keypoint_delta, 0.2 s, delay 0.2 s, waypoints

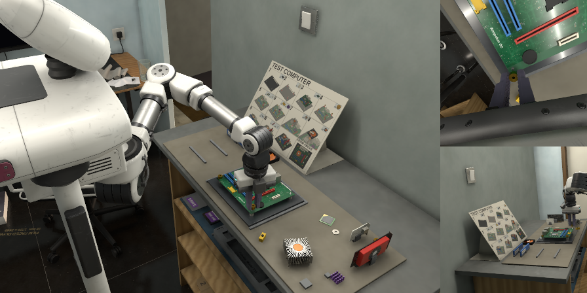R 94 759 842, 0 100 0, 95 0 30, 15. Base. Camera 827, 0 55 84, 100 0 0

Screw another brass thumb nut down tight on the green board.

R497502503516500507488500497 B500500500
